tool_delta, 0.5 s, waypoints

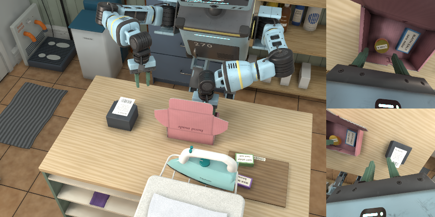R -132 1110 1194, -3 99 -14, -96 -7 -27, 34. L 140 1268 1144, -1 100 -1, -97 0 23, 66. Base. Camera 1363, -3 73 68, 100 4 0

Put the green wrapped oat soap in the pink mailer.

R500500500 L530348484500517495500
